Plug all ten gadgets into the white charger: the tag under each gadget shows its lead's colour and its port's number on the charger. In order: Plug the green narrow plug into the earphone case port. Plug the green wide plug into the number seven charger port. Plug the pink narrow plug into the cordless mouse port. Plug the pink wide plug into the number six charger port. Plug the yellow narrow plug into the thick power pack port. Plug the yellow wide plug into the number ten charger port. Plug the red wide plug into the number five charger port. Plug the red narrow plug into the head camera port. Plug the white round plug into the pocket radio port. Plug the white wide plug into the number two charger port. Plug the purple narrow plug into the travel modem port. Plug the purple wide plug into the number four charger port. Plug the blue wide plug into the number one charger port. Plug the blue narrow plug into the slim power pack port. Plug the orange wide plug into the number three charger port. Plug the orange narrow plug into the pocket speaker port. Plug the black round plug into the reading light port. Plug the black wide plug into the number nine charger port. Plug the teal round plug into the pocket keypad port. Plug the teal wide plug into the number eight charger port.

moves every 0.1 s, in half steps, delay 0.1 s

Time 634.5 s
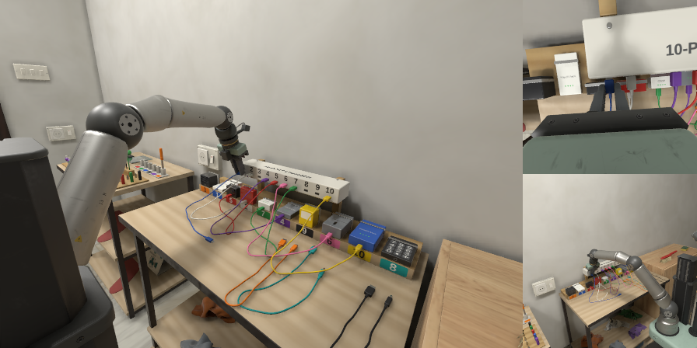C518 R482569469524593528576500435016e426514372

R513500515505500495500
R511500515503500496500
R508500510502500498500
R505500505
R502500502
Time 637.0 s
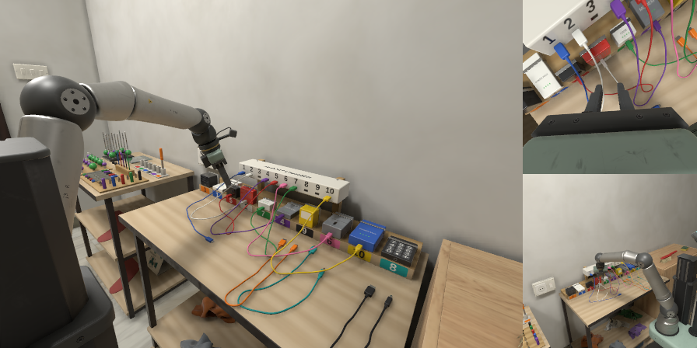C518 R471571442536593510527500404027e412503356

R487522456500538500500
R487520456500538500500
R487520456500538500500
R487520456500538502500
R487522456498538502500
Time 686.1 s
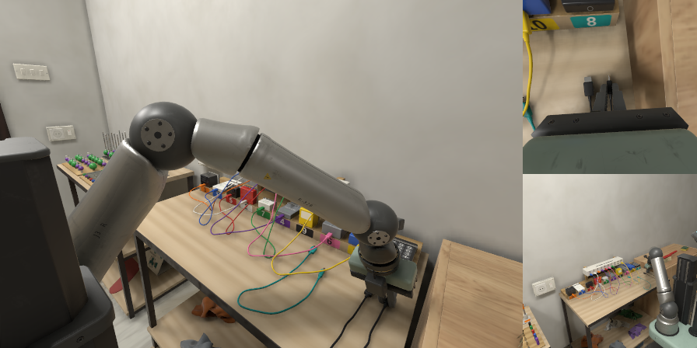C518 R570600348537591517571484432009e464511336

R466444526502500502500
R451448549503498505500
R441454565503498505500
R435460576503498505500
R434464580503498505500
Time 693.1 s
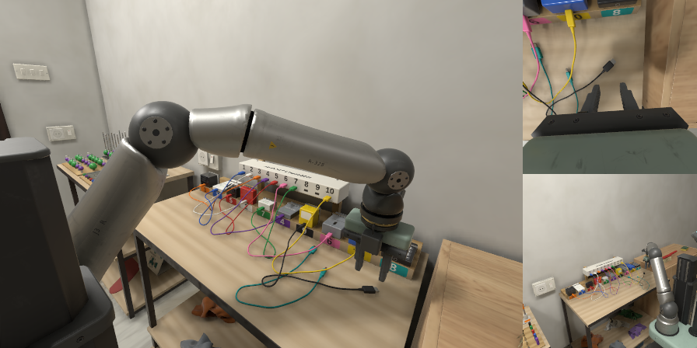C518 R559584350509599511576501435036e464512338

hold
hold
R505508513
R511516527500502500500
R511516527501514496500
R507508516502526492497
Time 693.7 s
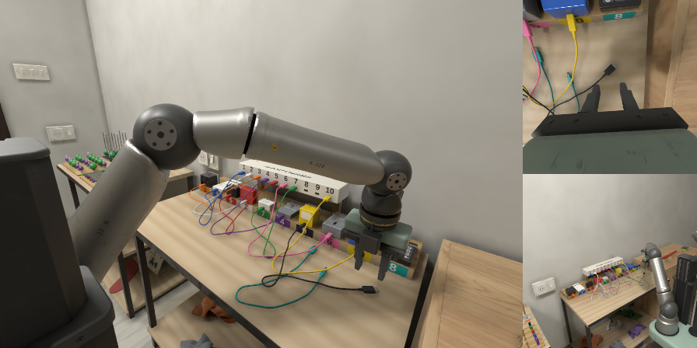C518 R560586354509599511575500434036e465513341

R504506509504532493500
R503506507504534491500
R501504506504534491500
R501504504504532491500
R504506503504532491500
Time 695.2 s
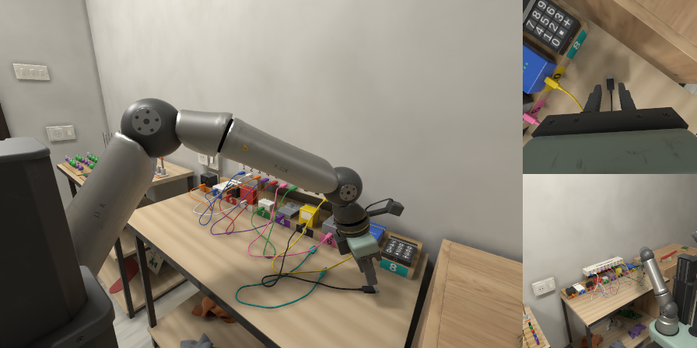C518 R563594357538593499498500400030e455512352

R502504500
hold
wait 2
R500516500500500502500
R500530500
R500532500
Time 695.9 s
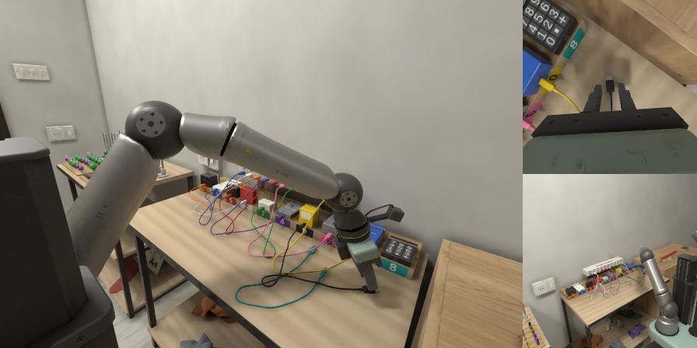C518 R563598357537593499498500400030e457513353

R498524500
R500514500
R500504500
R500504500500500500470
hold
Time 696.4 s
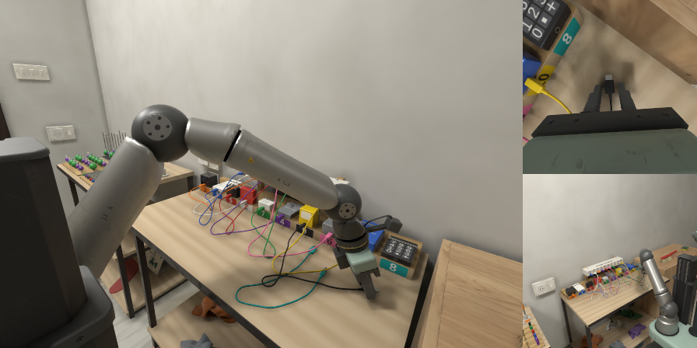C518 R563602357537593499498500400030e457514353

hold
hold
R498494498
R494474499500498500500
R485450511500492500500
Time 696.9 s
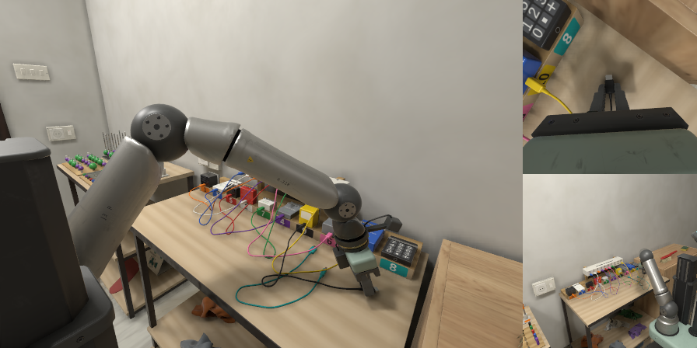C518 R562599357537593500499500400016e456512353

R476434526500482500500
R471428543500474500500
R468426557500468500500
R469432563500464500500
R471438563500462500500
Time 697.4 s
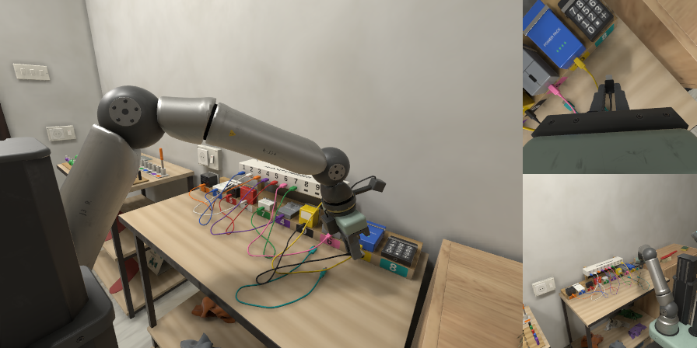C518 R554580369536593509525500403016e447505347

R471448563500464502500
R468452567500464500500
R465458570500462500500
R462468576500462500500
R460480584502464500500
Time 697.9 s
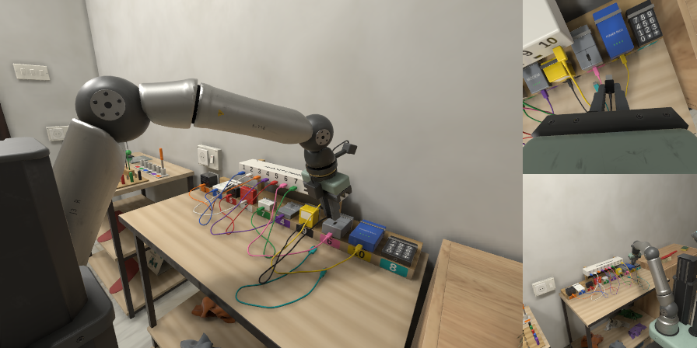C518 R545568389530593521557499418016e443503345

R457492589502464500500
R463504588500470500500
R479512581500480500500
R495512564500488500500
R510508541
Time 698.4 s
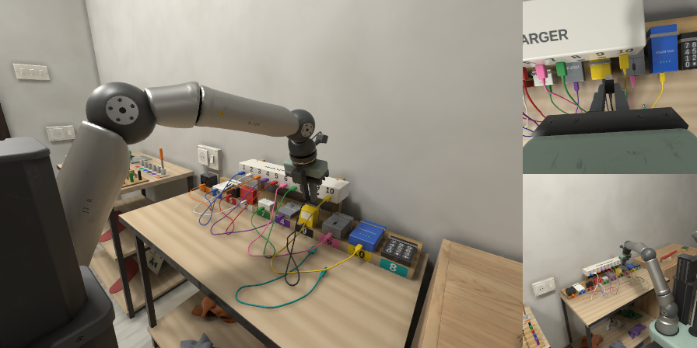C518 R538569411524593528575500434016e444506351

R512506521
R509504508
R502500500502500500500
hold
hold
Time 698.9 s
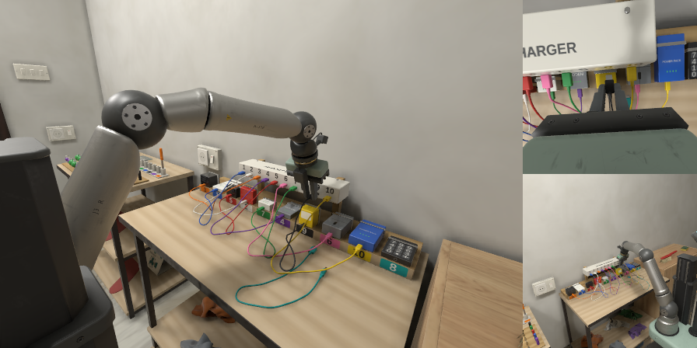C518 R539569414524593529576500435016e446508353

hold
hold
hold
hold
hold
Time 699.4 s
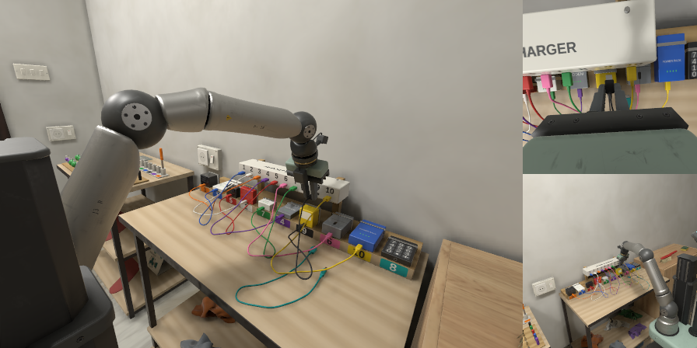C518 R539569414524593528576500435016e446508353

hold
hold
hold
hold
hold
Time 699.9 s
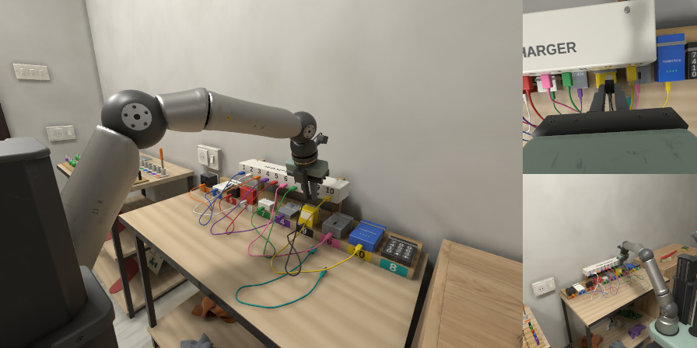C518 R539569414524593528576500435016e446508353

R505498503
R509498506
R511500508
R510500510
R510500512
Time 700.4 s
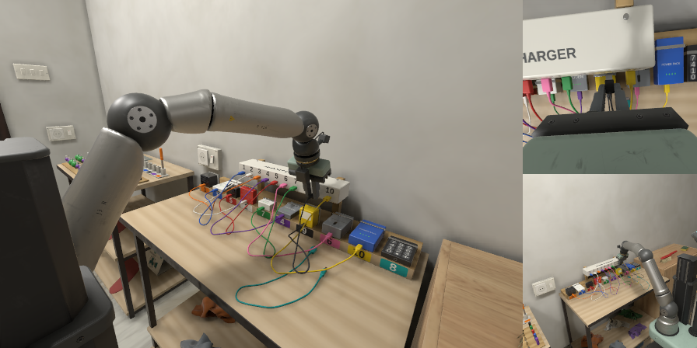C518 R541569415524593528576500435016e448510355

R510498512
R512498513
R513498515503500495500
R515498517507500493500
R516498520507500493500
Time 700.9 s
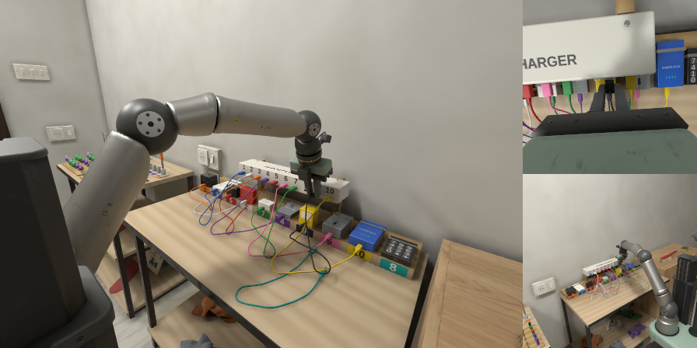C518 R543569417524593528576500435016e450511357

hold
R512498513503500496500
R508498510
R503498505503500496500
R500498500
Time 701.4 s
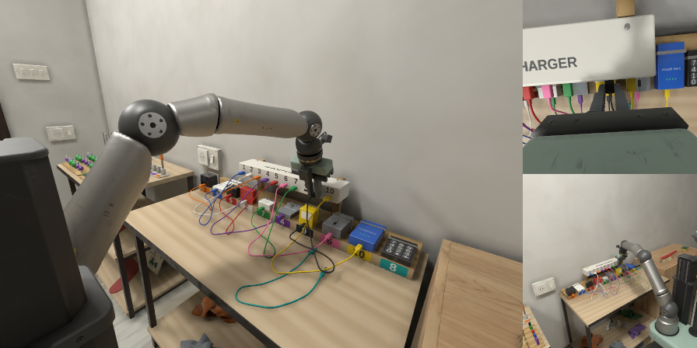C518 R543569417523593528576501435016e450512357

R498498498500500498500
hold
hold
R498498498500500500511
hold
hold
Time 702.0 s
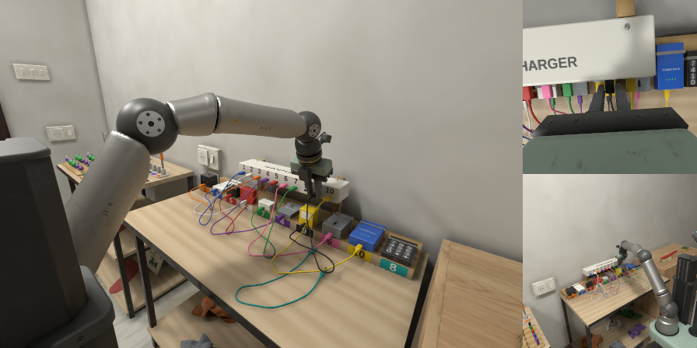C518 R543569417524593529576500435027e450511356

hold
R495490495
R490472488
R475468472495500503500
R451480451490500510500
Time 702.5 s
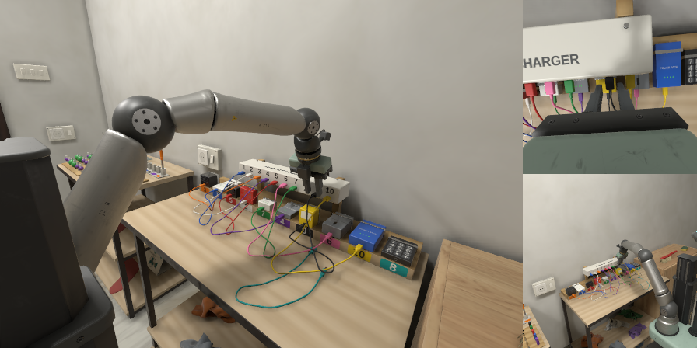C518 R541565415524593528576500435027e447509354

R434496435485500515500
R425514427478500518500
R421528426476500519500
R421530426475500521500
R425530429478500520473
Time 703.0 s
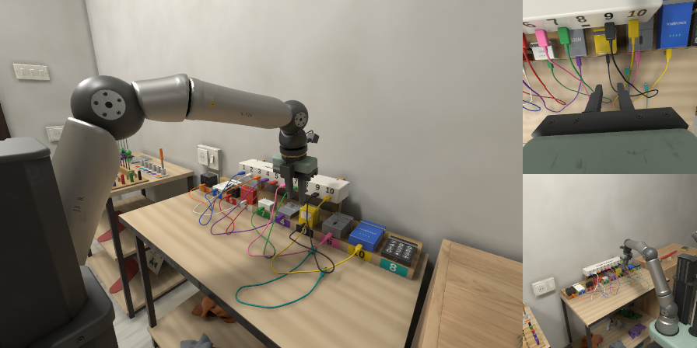C518 R522567396509599511576500435027e437501345

R433530437483500515500
R447524450488500510500
R464516466
R479508481
R491504492
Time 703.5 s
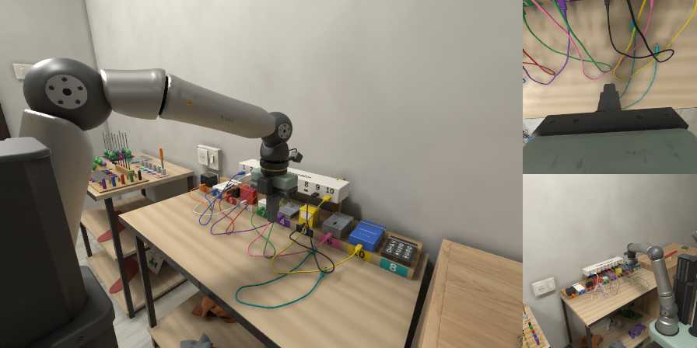C518 R507574383500600500576500435000e431498337

hold
hold
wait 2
R516504493
R532508484502500498500
R550514478507498493500
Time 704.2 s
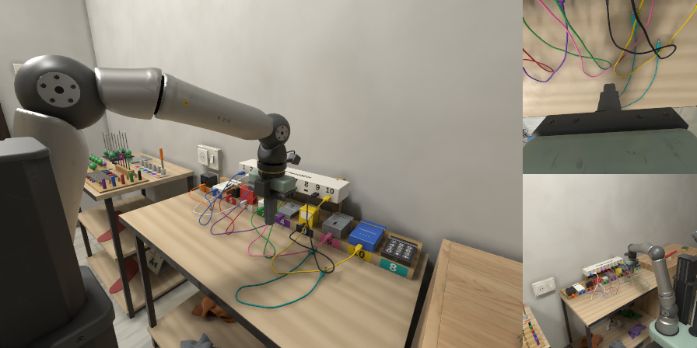C518 R509575381500600500576500435000e432498338

R559518471515496489500
R566522469519494486500
R566522469524492481500
R564524468527492479500
R564524468524494481500
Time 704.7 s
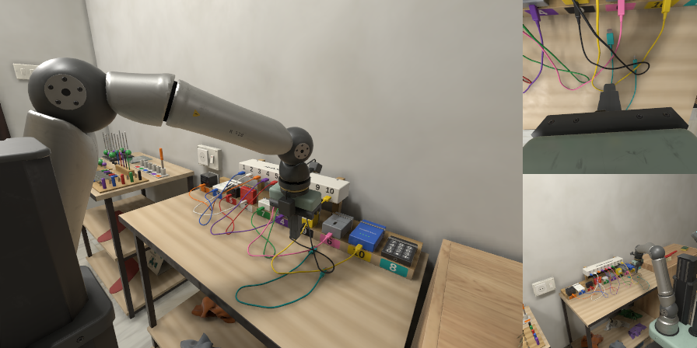C518 R526580373513598517580501439000e436498335

R559528473520496484500
R549530482513496488500
R533528490
R515524499502500498500
R504512501
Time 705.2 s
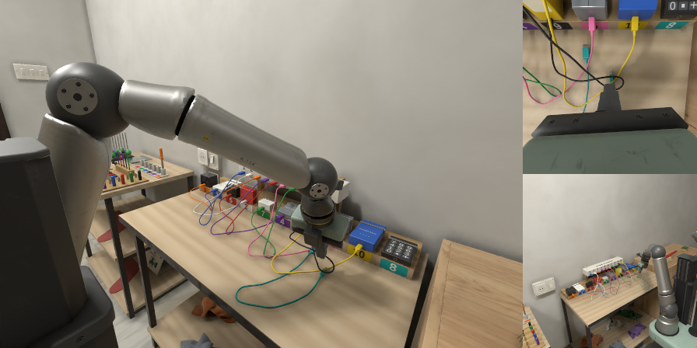C518 R539588368522593530582500442000e443501336

hold
hold
hold
hold
R490500488
R481500476498500502500
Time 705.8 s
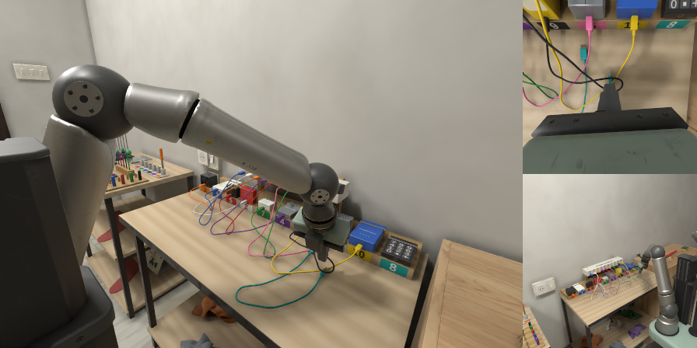C518 R538589367522593531582500442000e443500335

R483502476488502510500
R489504485478504518500
R492504488473506521500
R490504488471508521500
R491506486472506519500
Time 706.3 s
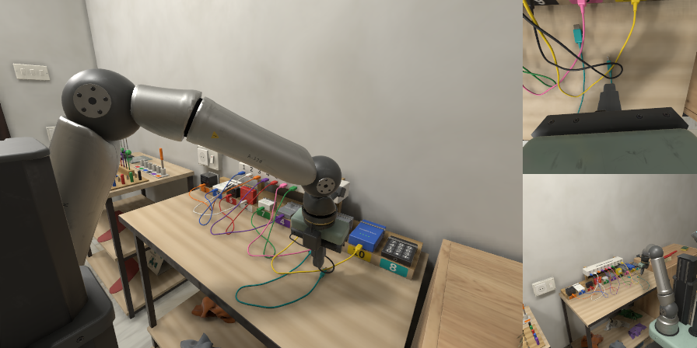C518 R534590362508599511579500438000e445503341

R491508486476506517500
R492516488487504512500
R495522493
R497514495
hold
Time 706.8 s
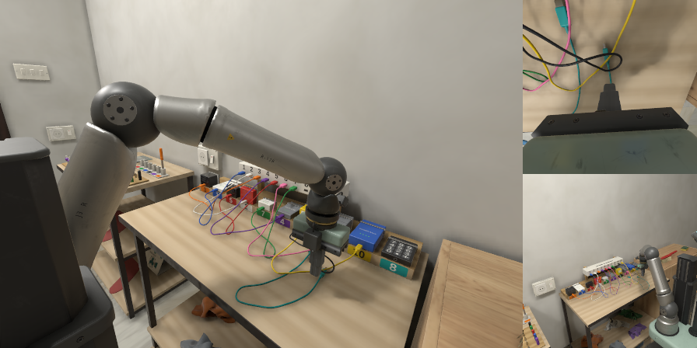C518 R533593359500600500577500436000e448505345

R500500500
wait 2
R505522505498500500514
R511542508
R509546508
R504538501
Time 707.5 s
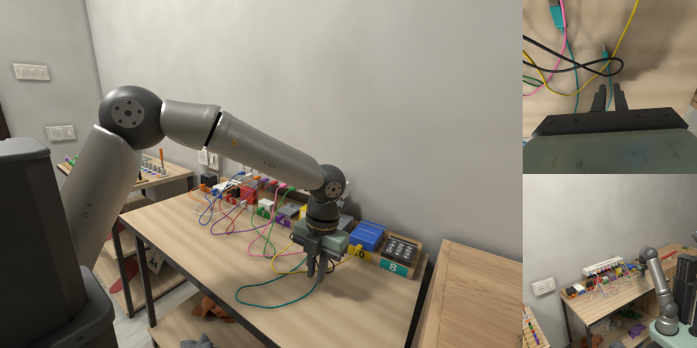C518 R534599361500600499577500436014e451508348

R500522500
hold
R500504500
R500504500500500500486
hold
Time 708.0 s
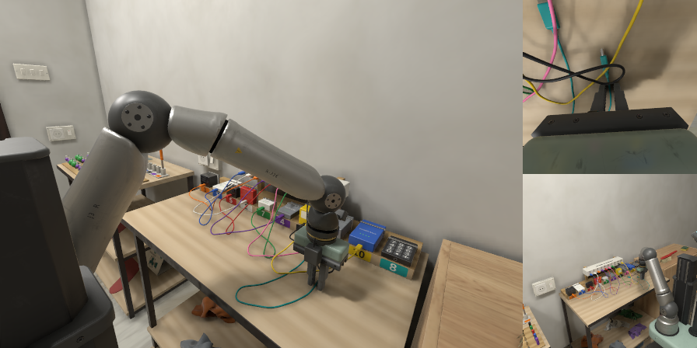C518 R534603361500600500577500436012e452508348

hold
hold
R501504496
R497500487498496500500
R493496476498490500500
R490494471500480500500
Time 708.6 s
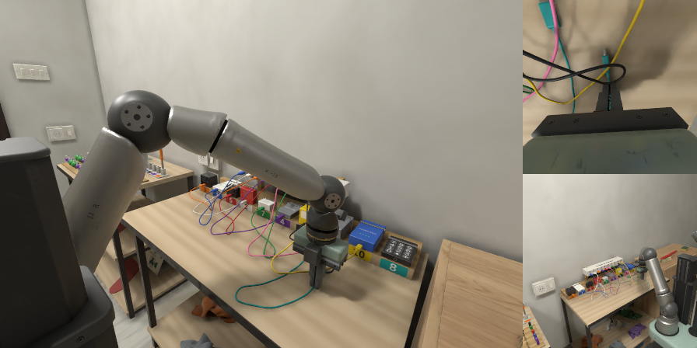C518 R534603359500600499579499438002e451507347

R491494476500472500500
R493496476500470500500
R494498478500468500500
R495498476500468500500
R493500476500470502500
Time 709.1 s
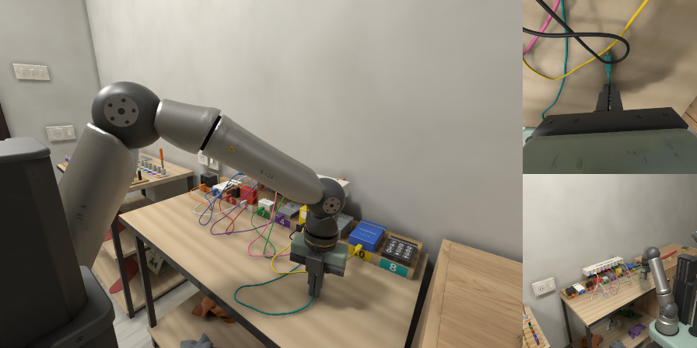C518 R531602352501600500592499462002e450505341

R492500472500478502500
R494500472500488500500
R495500483
hold
hold
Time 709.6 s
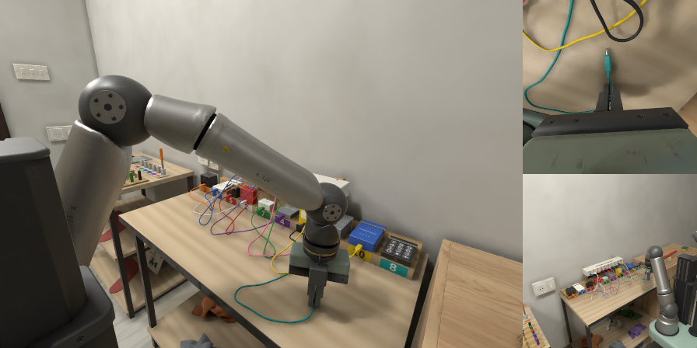C518 R530602346500600500597500475002e449503338

hold
R500500500500500500516
hold
hold
hold
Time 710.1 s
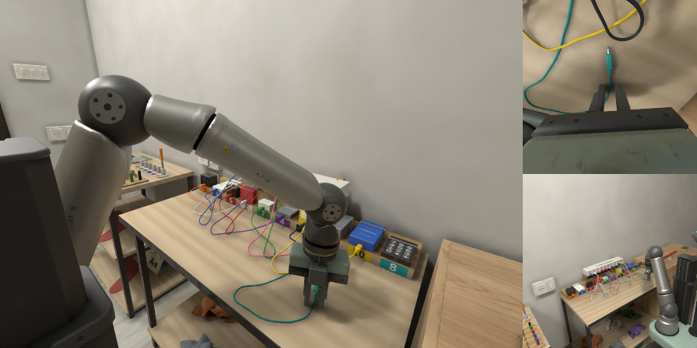C518 R530602346500600500597500475018e449503338

R500490500
R500470500
R502458502507500497500
R501458504521498496500
R502464509532494494492
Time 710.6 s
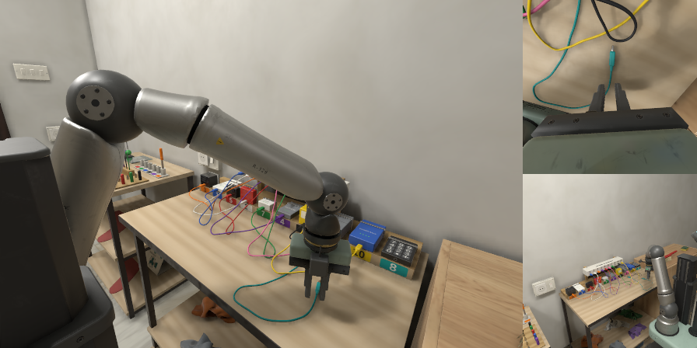C518 R530594347502600507597500476018e446501334

R503470515535494491500
R505474524535494491490
R508474528532496494500
R508486530523496497500
R505506524
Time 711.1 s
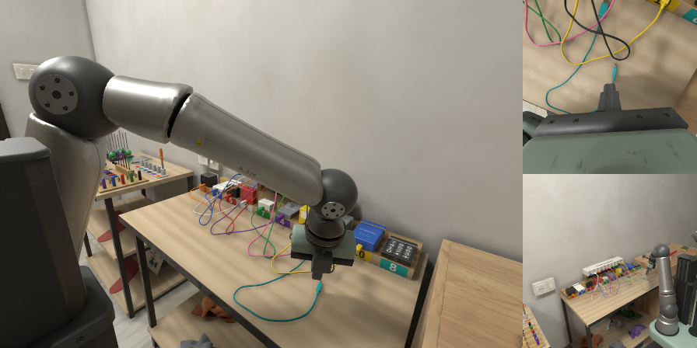C518 R532587353507593536598500481000e443499328

R503514513502500498500
R501508506
hold
hold
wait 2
R504510503500512500522
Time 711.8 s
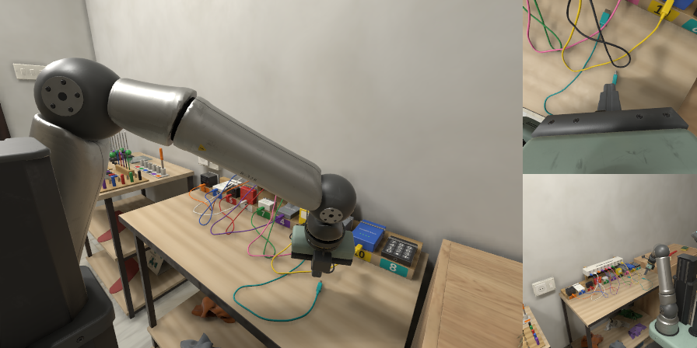C518 R532589355508593537598500481000e444499329

R507518504500520500500
R507520506500514502500
R507520506500508500500
R509530508500516500500
R511542508500524500500
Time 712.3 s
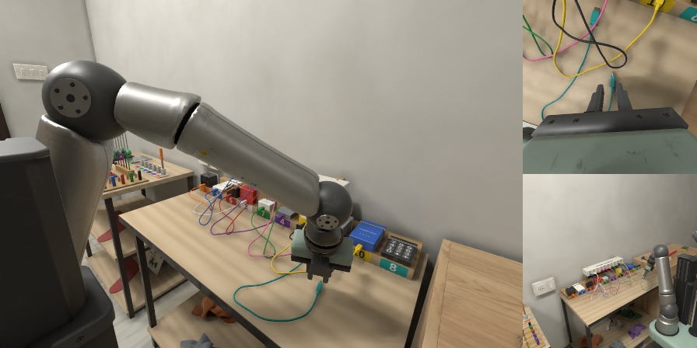C518 R534594356512593535595500469022e446500331

R509542506500520500500
R504532501
R500520500500502500500
hold
hold
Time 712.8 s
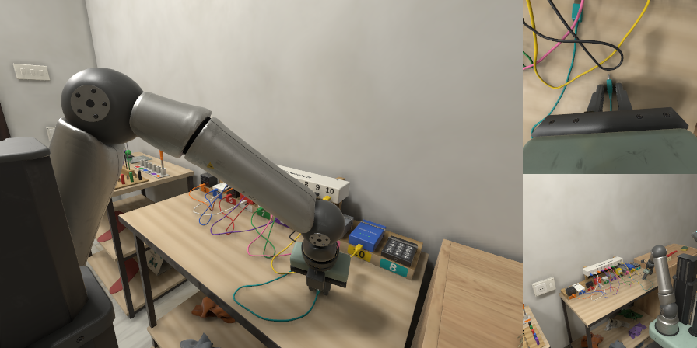C518 R535602357516593534591500458022e448502333

R500504500500500500478
hold
hold
hold
R500502500
R498486498
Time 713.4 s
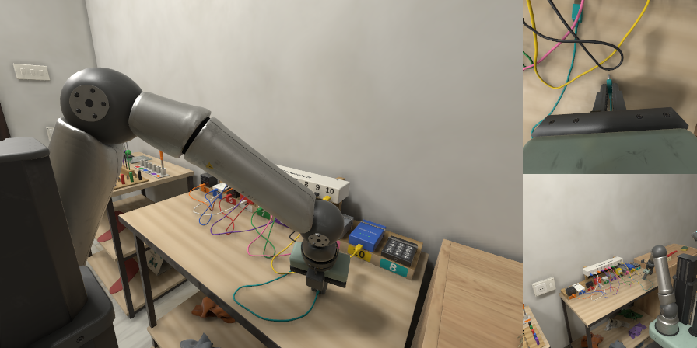C518 R535602357516593534591500458009e448502333

R499466494
R512450492500504500500
R528444494500510502500
R559456502500514500500
R588472508500516500500
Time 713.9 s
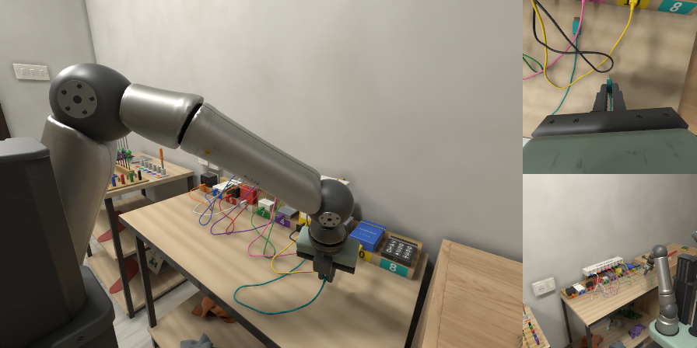C518 R542590356518593533588500452009e448502333

R600486511500518500500
R601494513500520498500
R601504513500520498500
R595512516500516500500
R578522520500512498500
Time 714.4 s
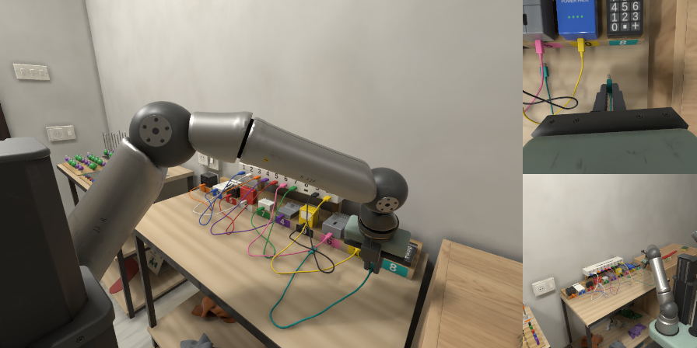C518 R569589360522593529578501438009e468515341

R560526527500508498500
R537518526
R522508523
R510502512
hold
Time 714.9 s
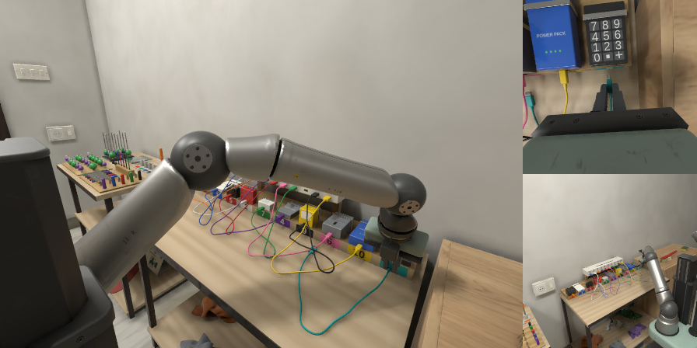C518 R579593366524593528576500435009e476524345

hold
hold
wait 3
R505498505
R511496508
R512498509
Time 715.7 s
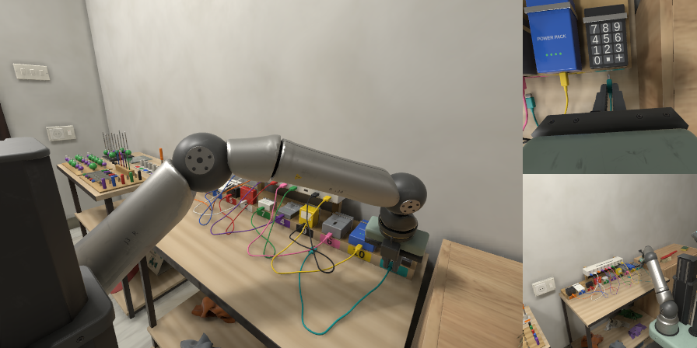C518 R580593367524593528576500435009e477525345

R511498508
R510500512
R509502514
R511500515502500498500
R513500515505500497500
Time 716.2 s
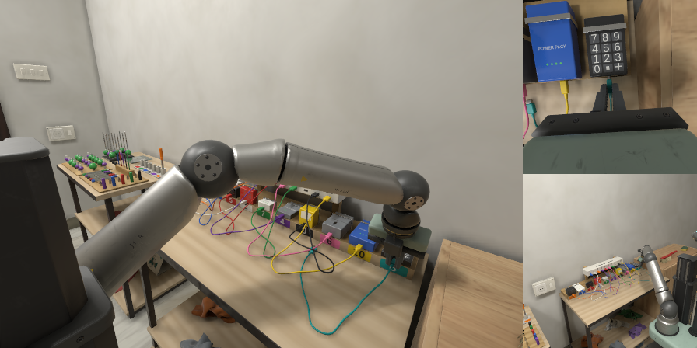C518 R583593369523593528576501435009e479528346

R513498515505500495500
R511498515506500493500
R511498515503500495500
R512498513500500498500
R506498509
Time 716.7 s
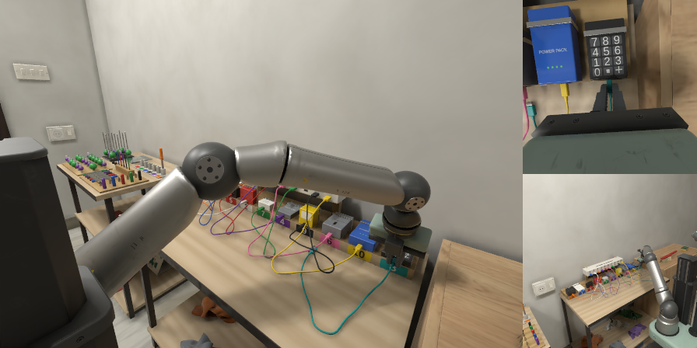C518 R583593369523593528576501435009e480529346

R503500505
R500500502500500498500
R498498500
R498498498
hold
hold
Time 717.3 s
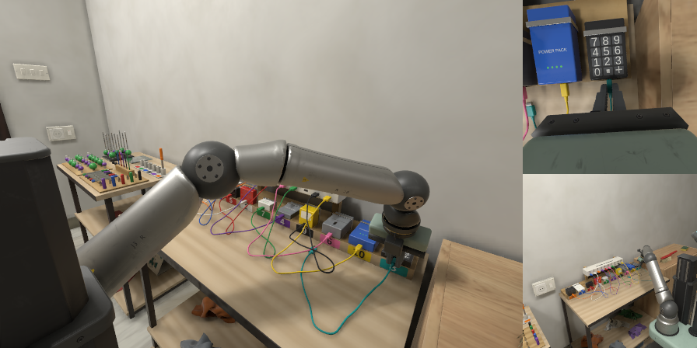C518 R583593369524593528576500435009e479528346

R498498498500500500511
hold
hold
R498500500
R496492497
R490474490
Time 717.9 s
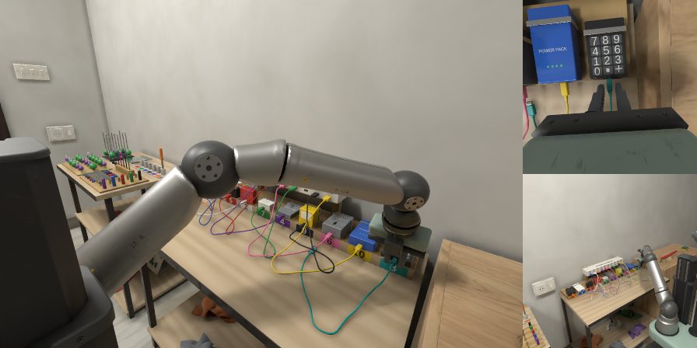C518 R583593369524593528576500435020e479527345

R474460478497500504500
R450456467490500508500
R425458466483500515500
R406462470478500518500
R399470477475500521500
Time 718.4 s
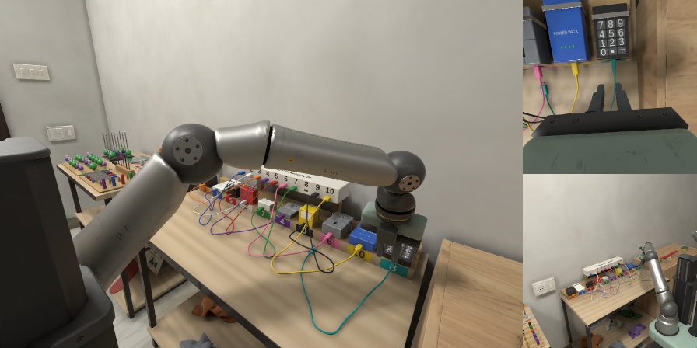C518 R569582362517597520576500435020e468516345

R394474478475500521500
R400478479478500520480
R410480481483500515500
R430486485490500510500
R451488490
